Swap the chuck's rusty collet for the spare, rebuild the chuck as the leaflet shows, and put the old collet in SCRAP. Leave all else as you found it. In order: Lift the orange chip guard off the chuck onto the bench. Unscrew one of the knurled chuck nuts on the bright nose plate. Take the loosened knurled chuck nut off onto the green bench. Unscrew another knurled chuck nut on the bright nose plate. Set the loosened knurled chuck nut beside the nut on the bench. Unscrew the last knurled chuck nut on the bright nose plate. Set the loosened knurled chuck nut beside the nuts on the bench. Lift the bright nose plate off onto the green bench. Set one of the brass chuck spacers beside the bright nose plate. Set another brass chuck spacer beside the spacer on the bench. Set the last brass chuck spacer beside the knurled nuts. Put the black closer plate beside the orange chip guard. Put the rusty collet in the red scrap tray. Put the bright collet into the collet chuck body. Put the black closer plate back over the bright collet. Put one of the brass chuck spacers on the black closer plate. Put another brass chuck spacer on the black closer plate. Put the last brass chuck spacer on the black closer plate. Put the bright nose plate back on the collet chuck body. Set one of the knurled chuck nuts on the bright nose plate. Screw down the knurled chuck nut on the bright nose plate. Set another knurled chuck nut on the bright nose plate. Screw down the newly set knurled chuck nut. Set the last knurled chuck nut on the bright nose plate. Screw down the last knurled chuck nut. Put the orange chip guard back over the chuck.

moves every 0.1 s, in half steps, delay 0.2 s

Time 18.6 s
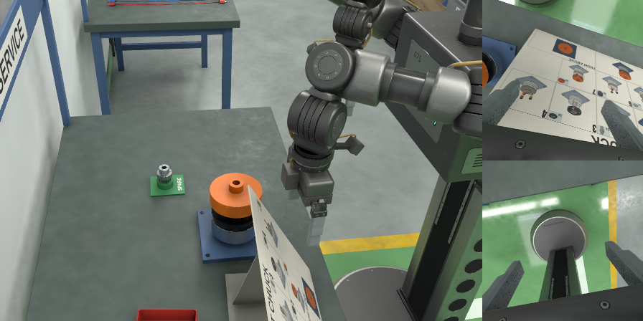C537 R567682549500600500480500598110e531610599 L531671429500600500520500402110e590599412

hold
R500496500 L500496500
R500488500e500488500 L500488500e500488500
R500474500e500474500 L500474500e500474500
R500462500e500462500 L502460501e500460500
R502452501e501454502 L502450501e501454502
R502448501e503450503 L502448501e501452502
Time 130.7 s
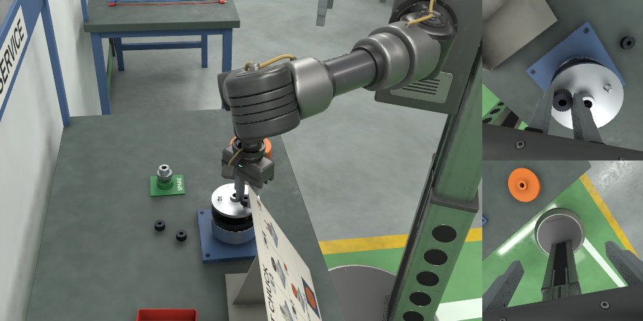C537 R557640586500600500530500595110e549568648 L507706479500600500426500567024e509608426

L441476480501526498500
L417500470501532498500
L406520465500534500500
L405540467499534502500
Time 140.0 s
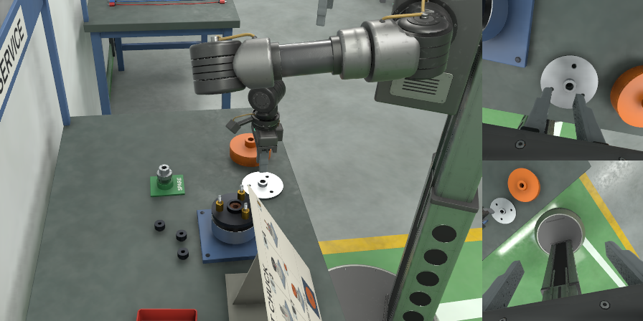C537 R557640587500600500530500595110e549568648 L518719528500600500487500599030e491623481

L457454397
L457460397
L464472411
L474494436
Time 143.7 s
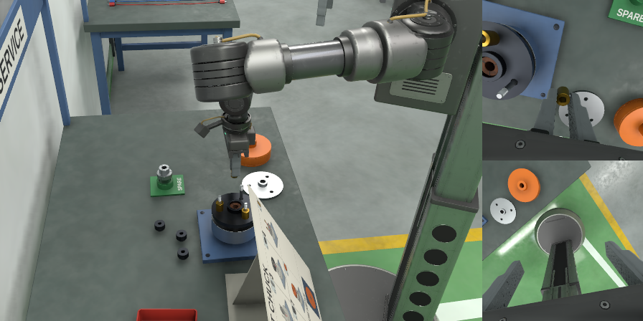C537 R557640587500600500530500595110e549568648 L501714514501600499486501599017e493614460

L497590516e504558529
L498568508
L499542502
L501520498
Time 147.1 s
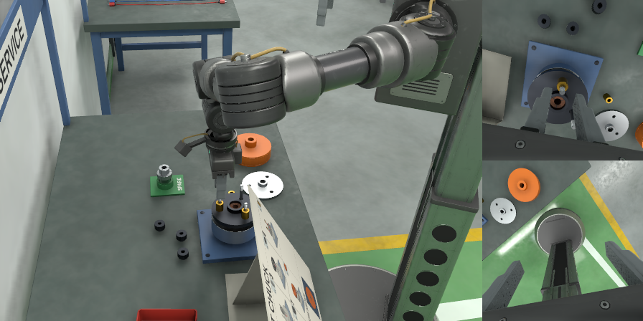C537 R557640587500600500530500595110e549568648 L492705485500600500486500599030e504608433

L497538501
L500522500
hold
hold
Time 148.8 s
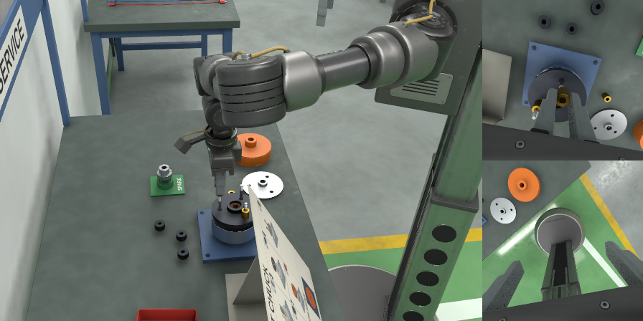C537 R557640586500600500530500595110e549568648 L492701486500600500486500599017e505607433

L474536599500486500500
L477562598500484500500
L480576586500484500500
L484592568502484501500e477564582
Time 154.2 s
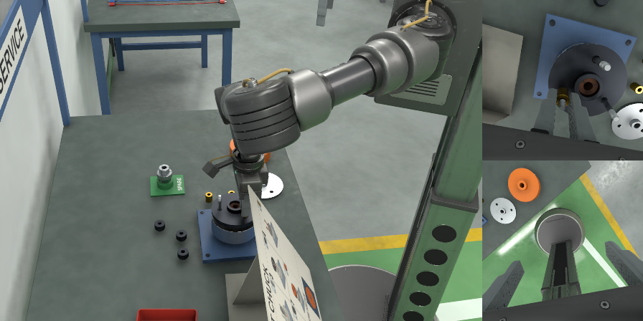C537 R557640587500600500530500595110e550568648 L507713479500600500486500599017e509614426

L474440512
L446456525e481464524
L417482537e467476544
L402508545e459496560
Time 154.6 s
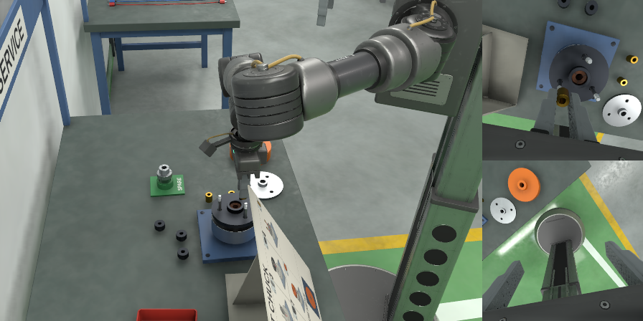C537 R557640587500600500530500595110e549568648 L504699480500600500486500599017e510607425

L397530547e458512564
L400542545e459520569
L409560540
L421578535
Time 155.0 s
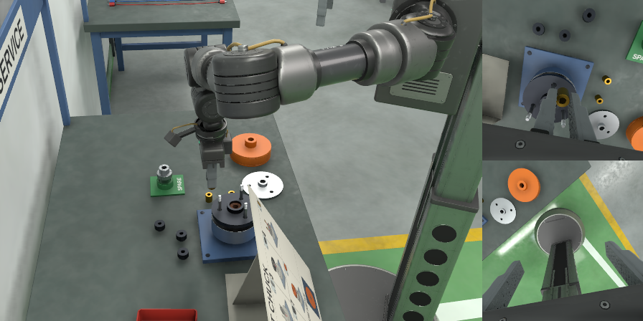C537 R557640587500600500530500595110e549568648 L485701489501600500486500599017e503605436

L438592527
L455606520
L472610511
L487602505
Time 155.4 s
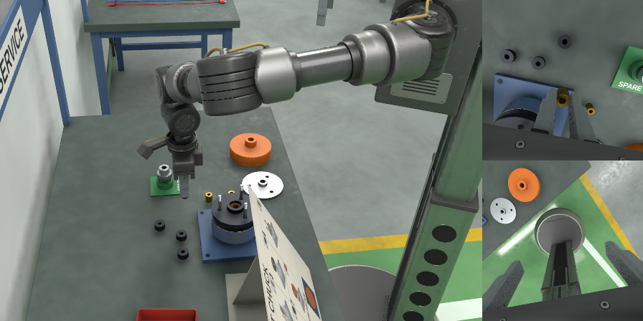C537 R557640587500600500530500595110e549568648 L471714495501600500486500599017e496614450

L496576500
L501548498
L501522498
hold
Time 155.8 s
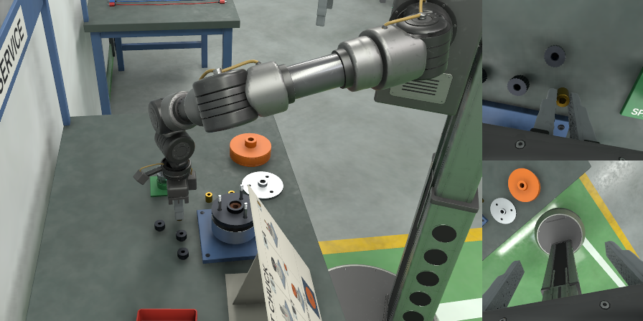C537 R557640587500600500530500595110e549568648 L467735497501600500486500599017e495627457

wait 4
L503502499
hold
hold
L501502498500500500515
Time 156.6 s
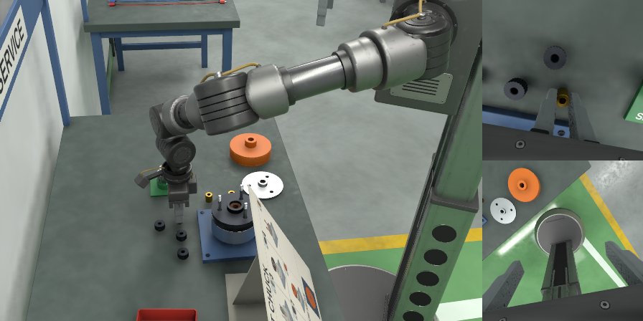C537 R557640587500600500530500595110e549568648 L467736497500600500486500599017e495629458

L501502498500500500513
hold
hold
hold
hold
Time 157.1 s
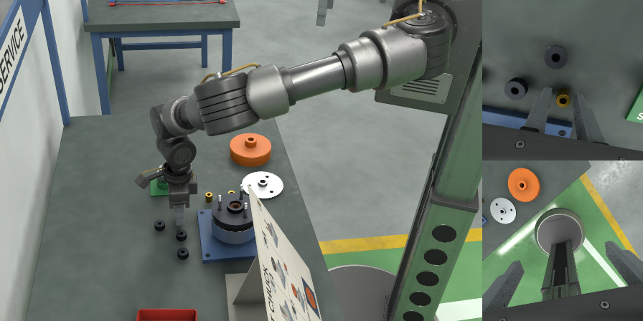C537 R557640587500600500530500595110e549568648 L467737496500600500486500599030e495629458

L499484502500500500521e498484499
L502456501e495464491
L505424498
L513402495
L528392494
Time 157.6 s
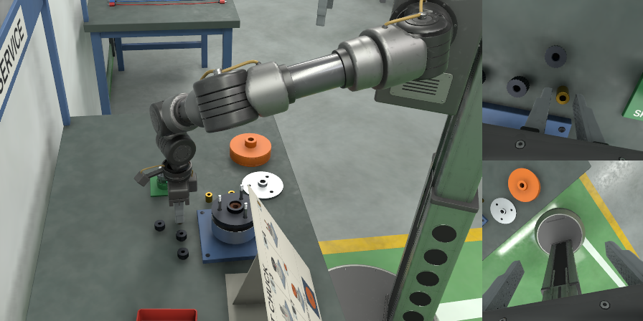C537 R557640587500600500530500595110e549568648 L467733497500600500486500599032e495626457

L546394487
L566412479
L585430473
L600454469e530470439
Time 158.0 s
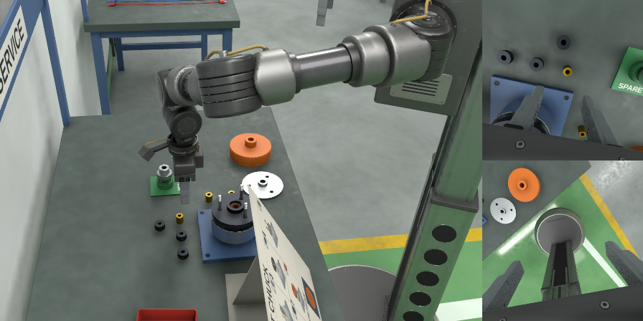C537 R557640587500600500530500595110e549568648 L472713495500600500486500599051e497613448

L608474466
L596494472
L575510479
L546514487
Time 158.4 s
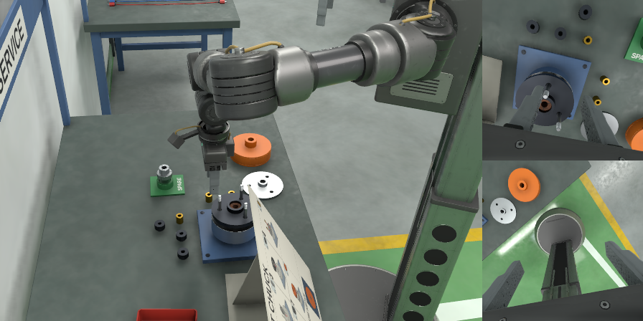C537 R557640587500600500530500595110e549568648 L491703489499600500486500599051e503607436

hold
hold
hold
hold
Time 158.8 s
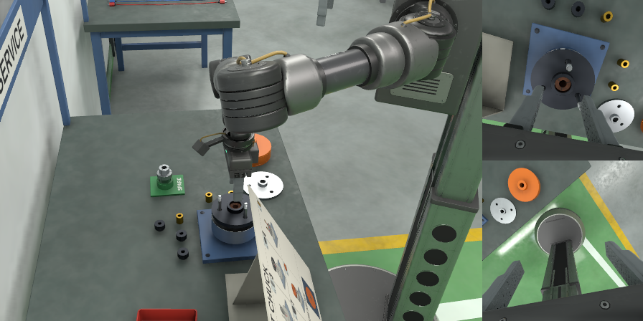C537 R557640587500600500530500595110e549568648 L501704486500600500486500599051e505609432

L500520500
L500542500500502500500
L501556498
L500554500
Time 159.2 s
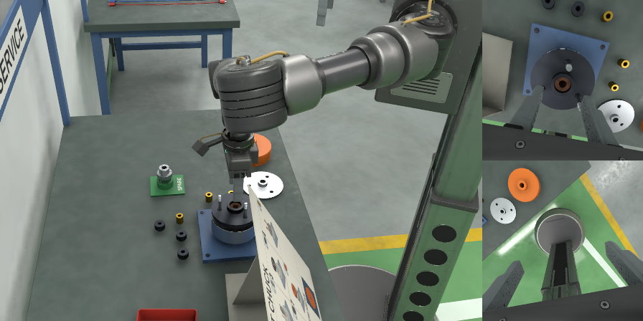C537 R557640587500600500530500595110e549568648 L501705486500600500486500599051e505610432

L500542500
L502526501
hold
L500502500
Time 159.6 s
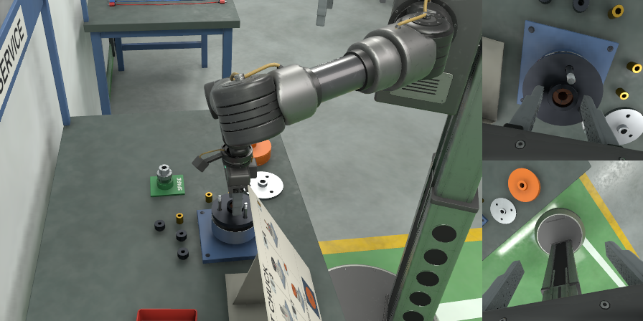C537 R557640587500600500530500595110e549568648 L501715486500600500487500599051e504616434

L500500500
L500500500500500500460
L500500500500500500460
L500500500500500500460
hold
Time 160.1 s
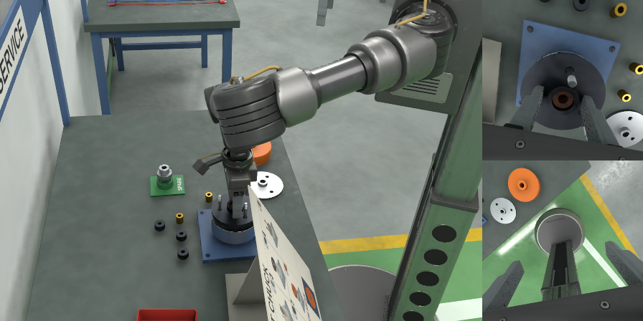C537 R557640587500600500530500595110e549568648 L501717486500600500487500599051e504617434

L500500500500500500490
L500500500500500500490e498496504
L500500500500500500490e497492501
hold
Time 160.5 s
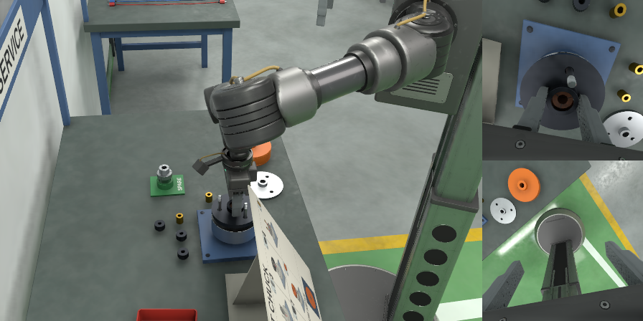C537 R557640587500600500530500595110e549568648 L501717486500600500487500599040e504617434

hold
hold
hold
hold
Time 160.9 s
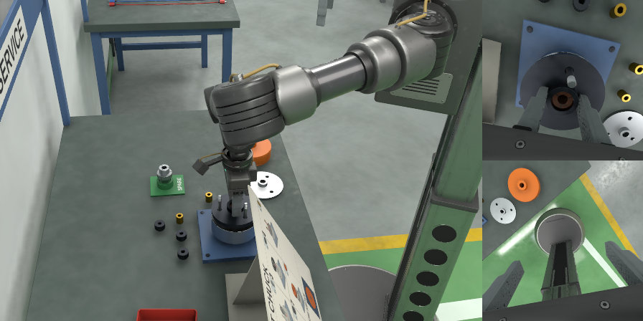C537 R557640587500600500530500595110e549568648 L501717486500600500487500599040e504617434

hold
L500476500
L500450500
L500430500
L502420501
L500414504
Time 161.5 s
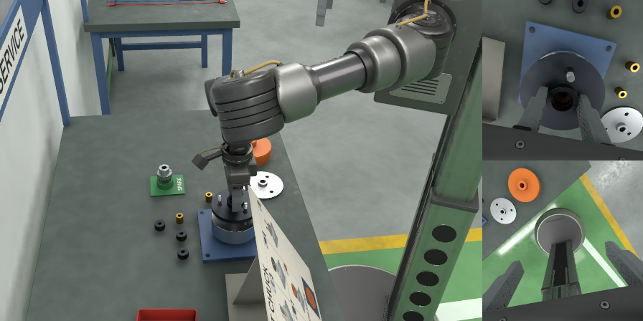C537 R557640587500600500530500595110e549568648 L501714486501600500487500599040e504614433

L498418513
L487442545
L478468581e459474580
L470496606e447490608
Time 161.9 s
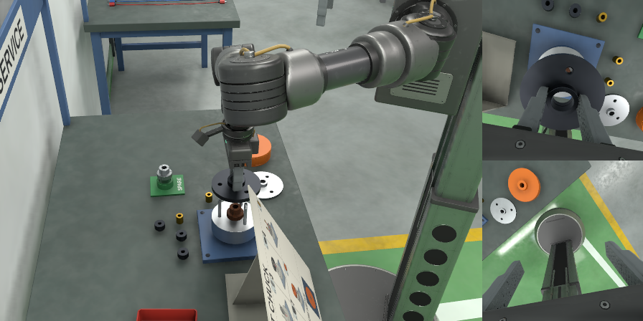C537 R557640586500600500530500595110e549568648 L501697487500600500487500599040e505606432

L470516612e452504612
L472526611e459514611
L474528608
L474530603
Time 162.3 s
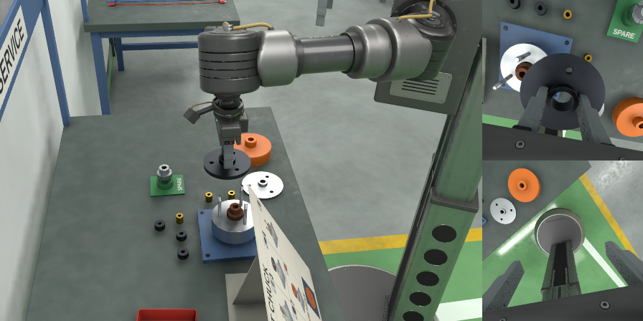C537 R557640587500600500530500595110e549568647 L496697505501600500487500599040e496603450

L475540601
L476552595
L477566587
L482582569
